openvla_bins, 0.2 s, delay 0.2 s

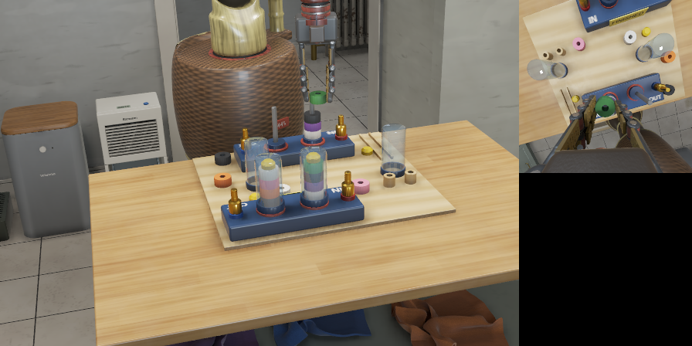R 134 -187 1713, 6 91 42, -100 4 5, 38. Base. Camera 769, -6 -90 -44

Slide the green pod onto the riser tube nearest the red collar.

128 128 128 128 128 128 68 128 128 128
